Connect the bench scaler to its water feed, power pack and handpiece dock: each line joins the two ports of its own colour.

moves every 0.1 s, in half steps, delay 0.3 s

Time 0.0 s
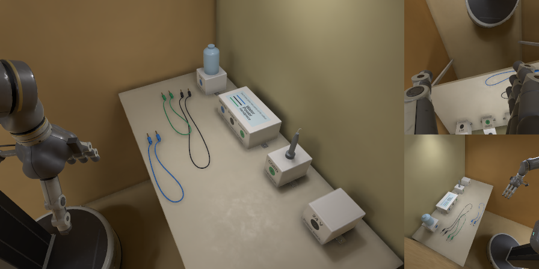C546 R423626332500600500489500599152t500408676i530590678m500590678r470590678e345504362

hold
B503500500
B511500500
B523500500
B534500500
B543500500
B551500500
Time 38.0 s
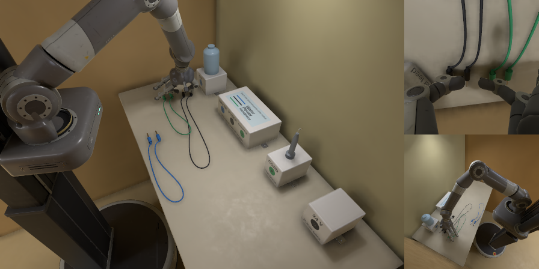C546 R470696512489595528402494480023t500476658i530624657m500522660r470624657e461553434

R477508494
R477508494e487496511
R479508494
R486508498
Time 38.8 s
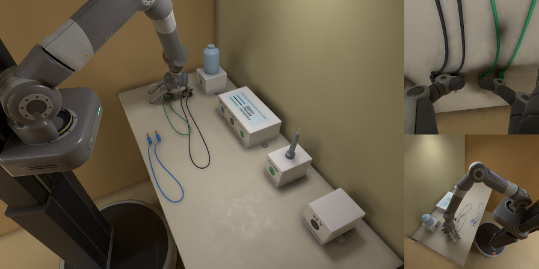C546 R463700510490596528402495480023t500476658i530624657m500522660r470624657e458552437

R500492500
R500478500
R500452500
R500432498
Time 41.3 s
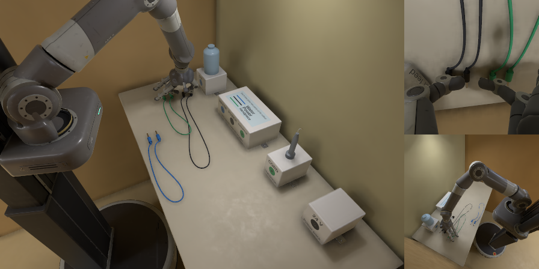C546 R469697512489596527402495481023t500476658i530624657m500522660r470624657e460553435

R477508494e493498507
R479508496e493498507
R486508498e497502506
R492508499e498504504
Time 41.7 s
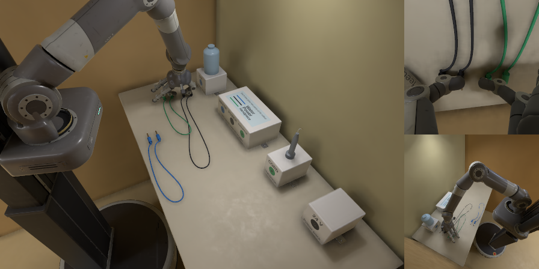C546 R466699511490596528402495481023t500476658i530624657m500522660r470624657e459552436

Re500502502
hold
R500502500500500502500
hold
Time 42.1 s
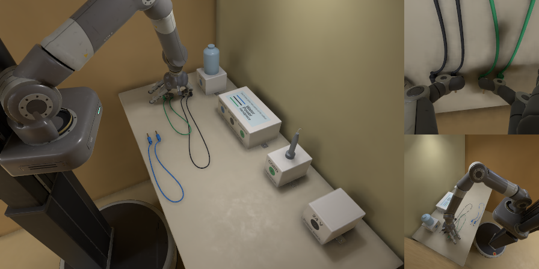C546 R463700511490596528402495481023t500476658i530624657m500522660r470624657e458552437

hold
R500492500
R500476500
R500452500
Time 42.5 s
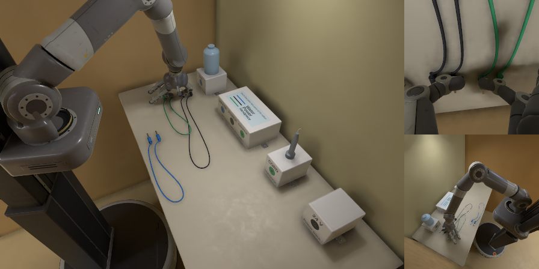C546 R462700510489595528402495481023t500476658i530624657m500522660r470624657e458553437

R500432498
R500424498
R498426500e474448479
R500444500
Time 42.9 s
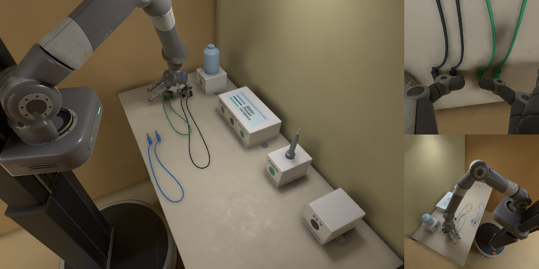C546 R462693510489595528402495481023t500476658i530624657m500522660r470624657e456546433

R500464500
R500484500
hold
hold
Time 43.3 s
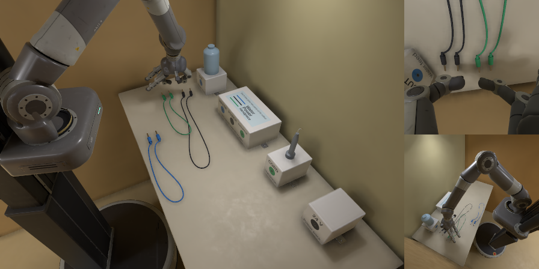C546 R462680510489595528402495481023t500476658i530624657m500522660r470624657e452538430

R516518502
R531536505
R535556506
R529568507500498500500
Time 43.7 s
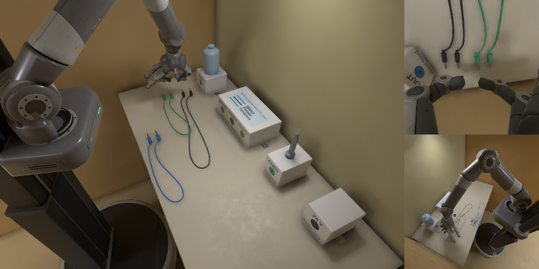C546 R462678510489595528402494481023t500476658i530624657m500522660r470624657e452537429

R517564504
R506550501
R500532498
R500518500
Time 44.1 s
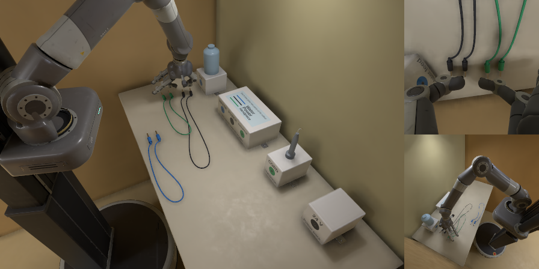C546 R469691512488596527402494480023t500476658i530624657m500522660r470624657e459550433

R494510499
R486508498
R481506496
R479506494
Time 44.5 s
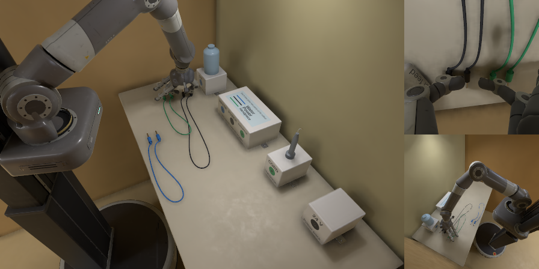C546 R470697512489596527402494480023t500476658i530624657m500522660r470624657e460553434

R477508494
R479508494
R485508496
R492508497
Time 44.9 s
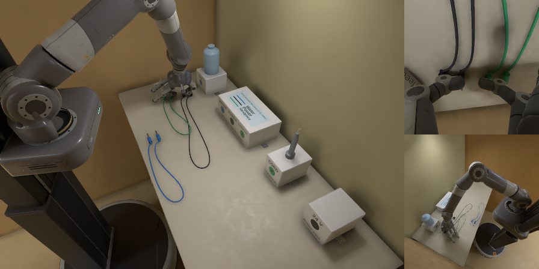C546 R466699511489595527402494480023t500476658i530624657m500522660r470624657e459553435

R496508498
R500506500500500500500
hold
hold
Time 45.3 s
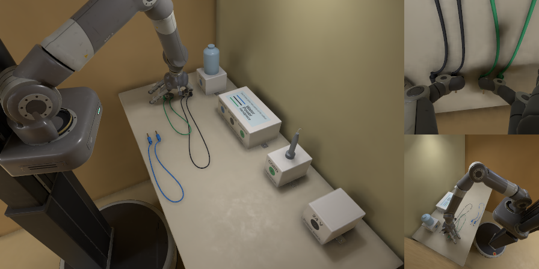C546 R463700510489595528402495480023t500476658i530624657m500522660r470624657e458553436

R498492500
R498478500
R500454500
R500432500
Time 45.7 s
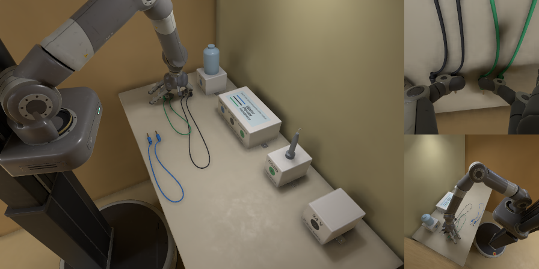C546 R463700510490596528402495480023t500476657i530624657m500522660r470624657e458553437

R500422500e476446478
R500426500
R498444500
R500466500
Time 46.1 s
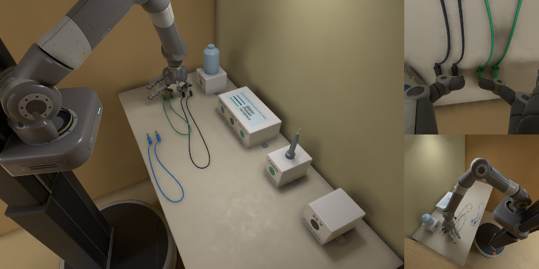C546 R463691510489595528402495480023t500476658i530624657m500522660r470624657e456546433

R500486500
hold
hold
hold
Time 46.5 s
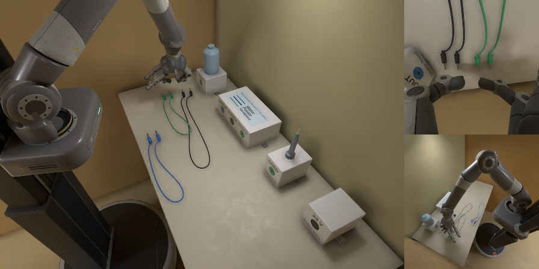C546 R462679510489595528402495480023t500476658i530624657m500522660r470624657e452537429

R516514502
R531532505
R535554504
R531568505
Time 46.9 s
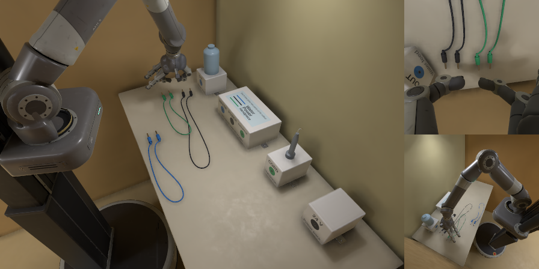C546 R463678511489595528402495480023t500476658i530624657m500522660r470624657e452537429

R516562502
R506548501
R502532500
R498520500
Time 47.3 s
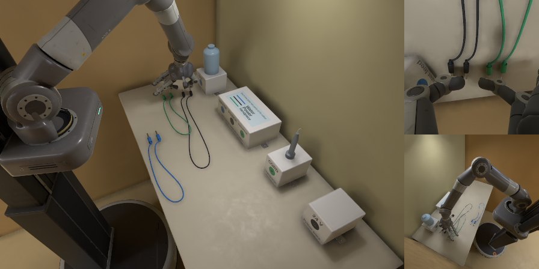C546 R470691512489596527402494480023t500476658i530624657m500522660r470624657e458547432

R492510499
R486506498
R481504496
R479506494
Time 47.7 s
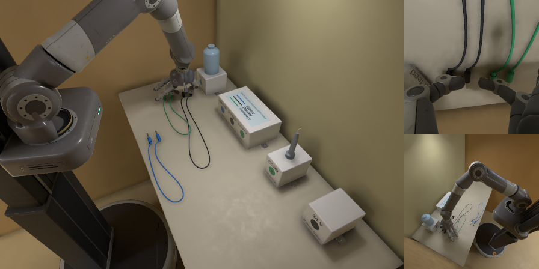C546 R469698512489596527402494480023t500476658i530624657m500522660r470624657e460553434

R479508494
R479510494
R485510496
R492508499
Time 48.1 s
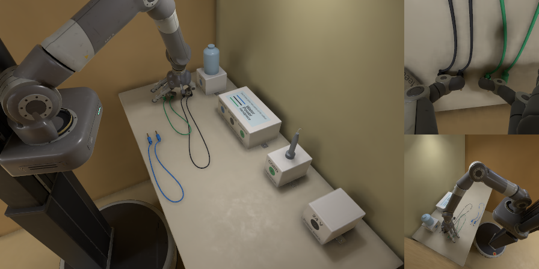C546 R465699511489595528402495480023t500476658i530624657m500522660r470624657e459553435

hold
hold
hold
R500496500
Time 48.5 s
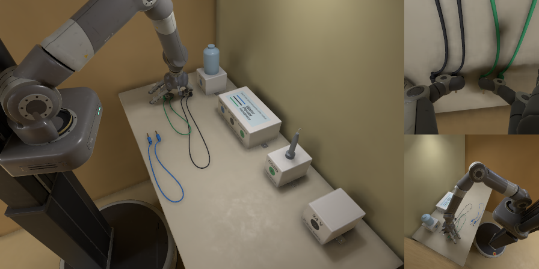C546 R463700510489595528402495480023t500476658i530624657m500522660r470624657e458553436

R500490500
R508486503500494500500
R517488508500490500500
R525494511500486502500
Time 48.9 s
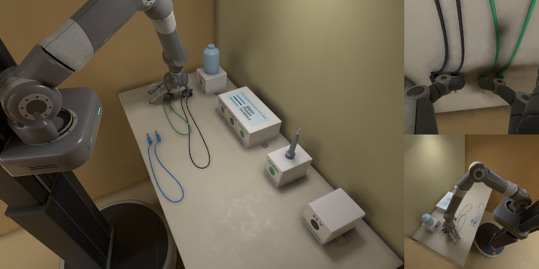C546 R463700510489596528402495480023t500476658i530624657m500522660r470624657e458552436

R528500513498484502500e518522496
R525500511500486500500e510518501
R515502508500492500500e508514499
R506502503500496500500e506508497
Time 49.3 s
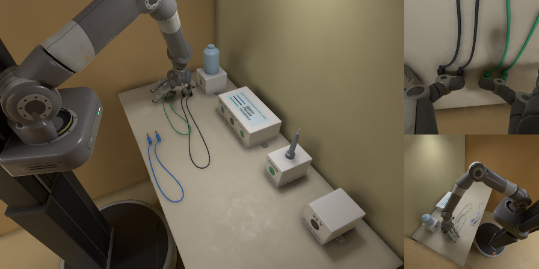C546 R467698512487596526404494472023t500476658i530624657m500522660r470624657e461554434

Re502502500
hold
hold
R500508500
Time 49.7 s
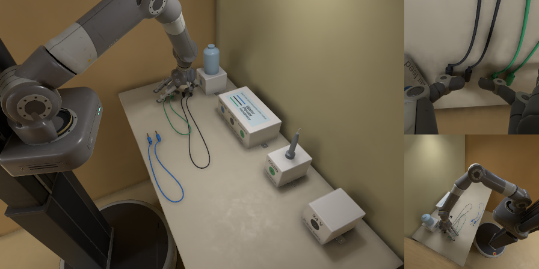C546 R470698514485596525406494466023t500476658i530624657m500522660r470624657e462557434

R500514500502496500500
R494512497502490500500
R489508493500484500500
R485506490500478500500
R483510490500474500500e519518486
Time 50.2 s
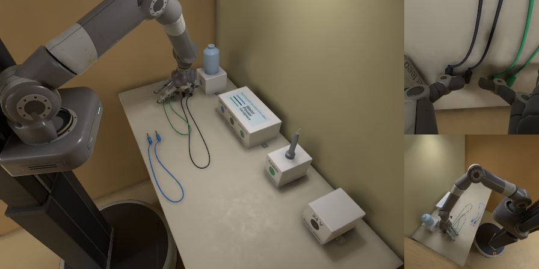C546 R470700514484595526407495464023t500476658i530624657m500522660r470624657e464559434

R481514490498474500500e524526483
R483516490498476502500e522528484
R487512493500482502500e517524490
R494506497500490500500e513516491
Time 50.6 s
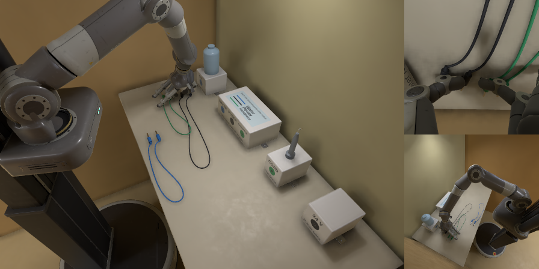C546 R467701512482595524413496450023t500476658i530624657m500522660r470624657e466560432

Re508510495
hold
hold
hold
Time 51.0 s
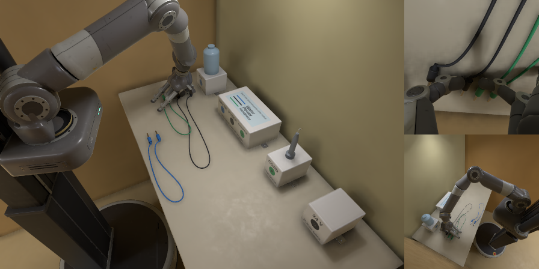C546 R464703511479596521421495439023t500476658i530624657m500522660r470624657e469565430

R500502502500504502500
R501502506498508502500
R501504510498510502500
R499504510500510502500
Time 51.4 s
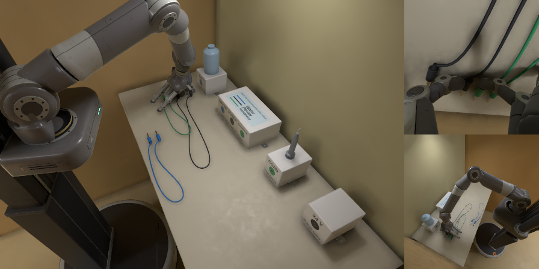C546 R464703511479596520421495439023t500476657i530624657m500522660r470624657e469565430

hold
R498504502500502500500t500498502
hold
Rt500497502
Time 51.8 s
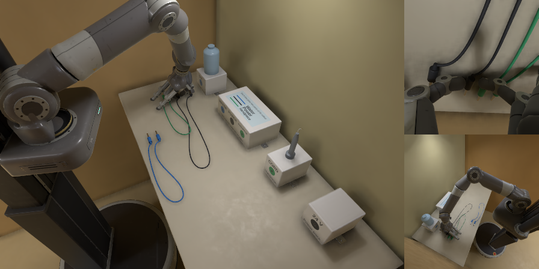C546 R464703512479595522417494444022t500477657i530624657m500522660r470624657e469565430

Rt500502502m500496501
Rt500503501
R498506502t500504501m500495500
Rm500494500
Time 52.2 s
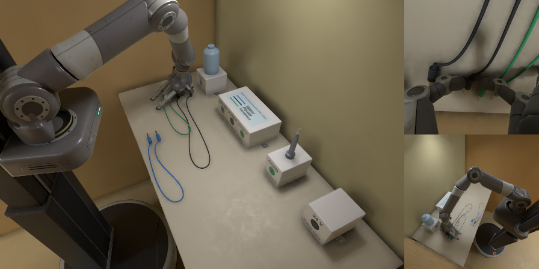C546 R464703512479595522417495445021t500477657i530624657m500522660r470624657e469565431

Rt500502501m500494500
R498504498t500502501m500495500
Rt500502499i500499501m500493496r500499501
Rt500511494i500494505m500481488r500494505
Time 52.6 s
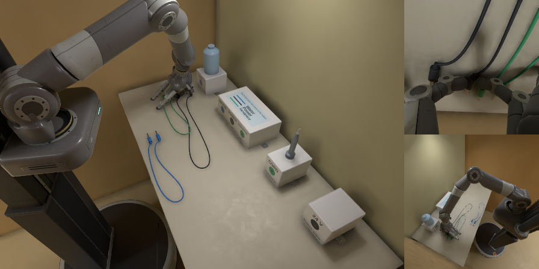C546 R464703513480595522417495445013t500480657i530624657m500516660r470624657e469565431

R498504500t500519489i500493506m500470479r500493506
Rt500520488i500492506m500469478r500492506
Rt500521488i500492506r500492506
Rt500521487i500492506m500470478r500492506
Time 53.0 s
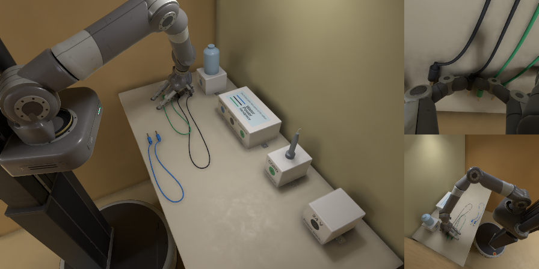C546 R464703513479595522417494445007t500481657i530621660m500512658r470620661e469565431

Ri500492506m500469478r500492505
Rr500492505
R500502500t500521486i500492506r500492505
R500494500m500468477r500492505
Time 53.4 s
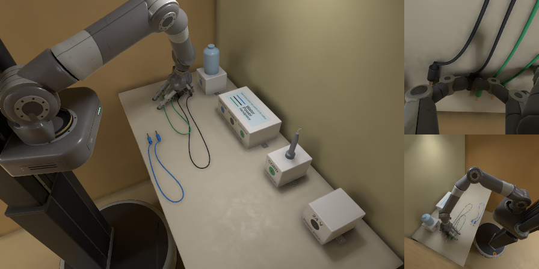C546 R464703513479595521417494445006t500482657i530619662m500512659r470612667e469565431

R502482500t500522486i500492506r500492505
R505462493502508502500i500492505r500493503
R507446487503514506500t500520488i500492505m500471480r500495502
R511440475503522512500t500516490i500492505m500475484r500494503
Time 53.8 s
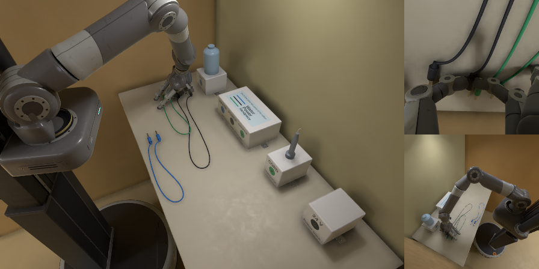C546 R464702513478595521417493445006t500482658i530614665m500512659r470602673e469565431

R516444464504528516500t500513493i500492505m500480489r500492503
R519452454504532516500t500514492i500492505m500479487r500495502
R520460446504532518500t500516490i500493503m500476484r500499500
R520468442504532518500t500518488i500496502m500473481r500503499
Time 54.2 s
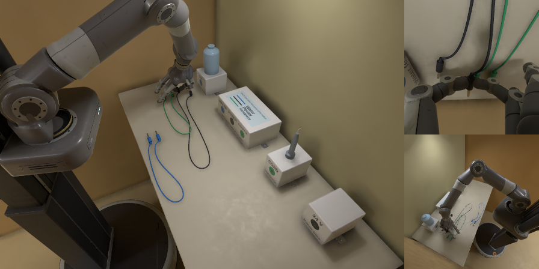C546 R466689508475593527410488459006t500482658i530603673m500512660r470593677e471555420

R521474437504532518500t500520487m500470479e516482422
R521482433504530518500t500522485i500498501m500468475r500502499
R519486434504530518500i500498500r500501499
R519490432504532518500i500499500
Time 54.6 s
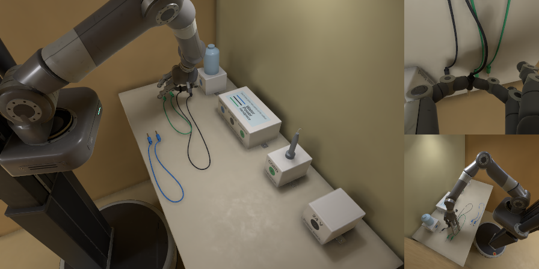C546 R470682497473590535404479479006t500482658i530597676m500512660r470592677e474550407

R519492432504532518500t500520487i500499500m500470479
R519494432504530516500t500518489i500499501m500473482
R519496432504530516500t500516490i500498501m500476484r500499501
R521498431504532518500t500513492i500497501m500480488r500498501
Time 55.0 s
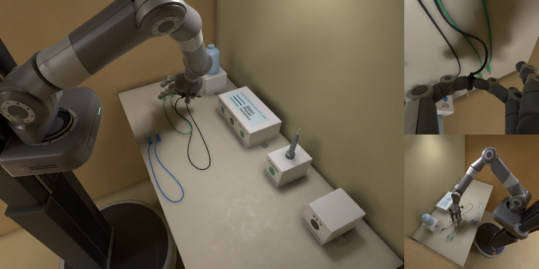C546 R475679480471584546406465505006t500482658i530595676m500512660r470594676e477548383

R523502431504532518500t500511494m500484491
R523504433504530516500i500500499r500499500
R523506433504530516500i500502499r500501500e490514423
R527508435504532516500e488518425
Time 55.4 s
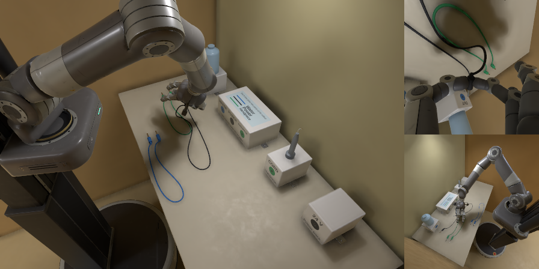C546 R480678465473579555415454526006t500482658i530592677m500512660r470592677e477550364

R529512437504532516500t500512493m500482489r500502499e488524427
R534518440504532518500i500501500e489530433
R539524448504532518500t500514491m500479487e490532441
R548530459504532516500t500512493i500499500m500482490r500499500e497542454
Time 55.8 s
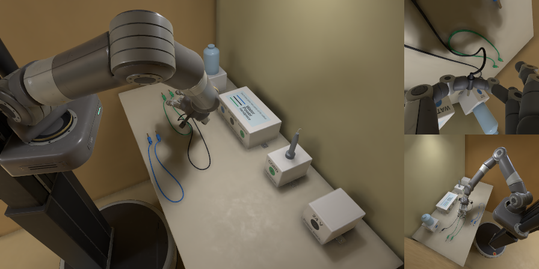C546 R485679453478575562428444541006t500482658i530594676m500512660r470593677e475553351

R553534472504530516500t500514491i500499500m500479487r500500501e502544466
R557534490504530516500t500516490m500476484r500501500e510548485
R561532506504532516500t500518488i500501500m500473481e514546497
R556524516503526512500t500520486m500470478
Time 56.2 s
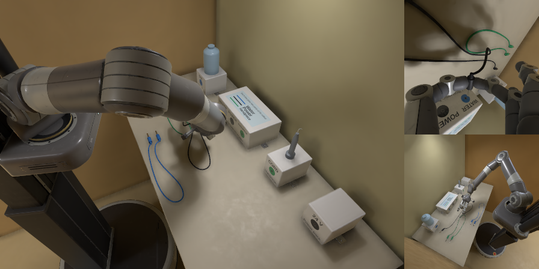C546 R495685443484571569448435555006t500482658i530594676m500512660r470593676e474561338

R548514519501518508500t500522485m500468476
R536506516500512504500
R525502511
R513500505t500521486m500469477r500499500
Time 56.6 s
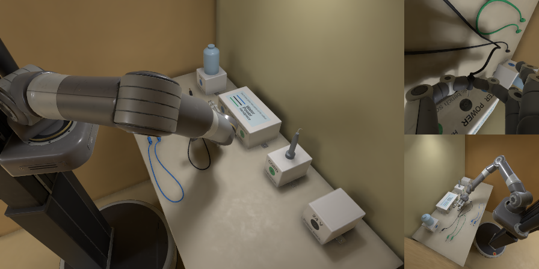C546 R507691444491567573468428562006t500482658i530594676m500512660r470594676e476571337

Rt500518489i500497501m500473482r500496501
R498500500500500498500t500515491i500493503m500478486r500493503
Rt500511493m500483490r500495502
Rt500511494i500499501m500484491r500499500
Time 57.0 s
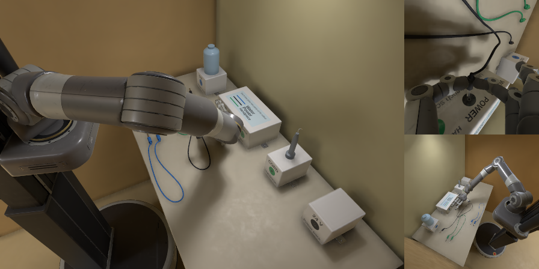C546 R512692446493567574471428563006t500482658i530594676m500512660r470594677e478573339

R502500502500498500500i500503499r500503499
R506500503500494498500
R511502505502488498500i500503498r500504499
R513502507502488498500
